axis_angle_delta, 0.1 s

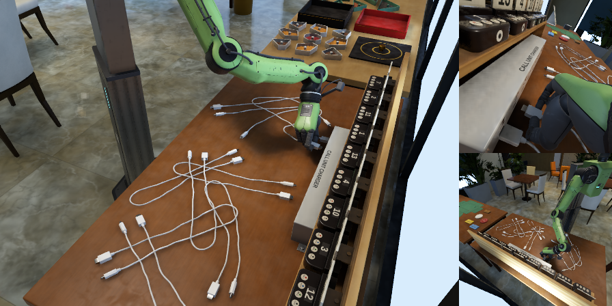R 344 -577 824, 12 -22 -97, -81 -59 3, 6, tips 18 32 106, 18 61 108, 7 46 62, -10 44 55. Base. Camera -266 -1235 1536, 33 68 -65, 90 -44 1

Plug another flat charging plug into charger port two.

position: 0.1 -0.1 0.0; gripper: 0.0; thumb: 0.1 0.8 -0.4; index: 0.2 -0.9 -0.5; middle: 0.0 0.0 0.0; ring: 0.0 0.0 0.0
base: 0.0 0.0 0.0
